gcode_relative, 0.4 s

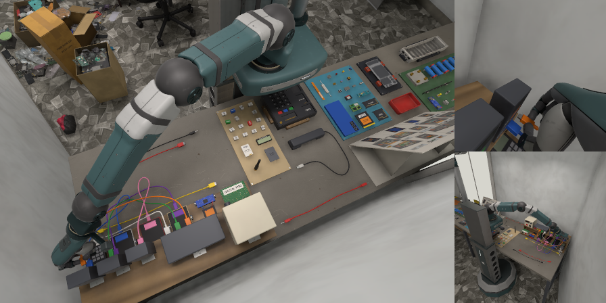R 399 -728 941, 27 -9 -96, 12 -98 13, 0, tips 18 35 106, 19 55 108, 7 45 62. Base. Camera 520 -355 1690, -33 18 -93, 40 92 3

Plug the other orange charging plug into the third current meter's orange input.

G91 G1 X2.2 Y0.2 Z0.0 A1.2 B0.1 C0.0 S0.5
M100 (thumb) -1.0 -7.1 5.1
M100 (index) -2.0 6.0 5.0
M100 (middle) 0.0 0.0 1.2
